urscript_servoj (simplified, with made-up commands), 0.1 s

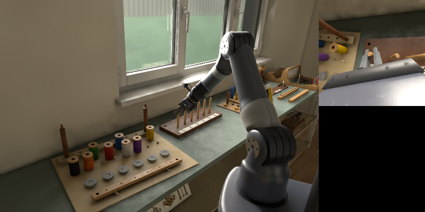R joints 53 49 79 56 33 -89, 506 -418 125, 64 -9 -76, -13 -99 0, 12. Torso joints 455. Base. Camera 120 703 649, 37 -85 -38, -91 -41 1
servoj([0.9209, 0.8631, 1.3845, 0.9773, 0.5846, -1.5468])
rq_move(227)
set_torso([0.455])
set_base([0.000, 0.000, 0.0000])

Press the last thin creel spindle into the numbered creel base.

servoj([0.9205, 0.8640, 1.3815, 0.9668, 0.5864, -1.5361])
rq_move(255)
